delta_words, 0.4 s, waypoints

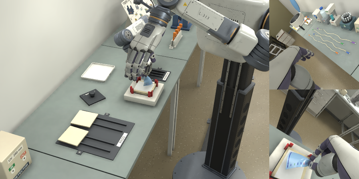R 36 909 1394, 0 100 0, 91 0 -42, 0, tips 16 39 123, 17 53 124, 6 45 62, -10 43 56, -22 41 51. L 12 534 866, 0 100 0, 66 0 75, 96, tips 15 12 123, 21 -106 124, 4 -106 125, -13 -107 122, -28 -104 102. Base. Camera 1051, -1 58 81, 100 2 0

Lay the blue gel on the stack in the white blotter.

R right 8 down 15 near 4 ccw 9t501510496i501490496m500500501r500500500l501499500
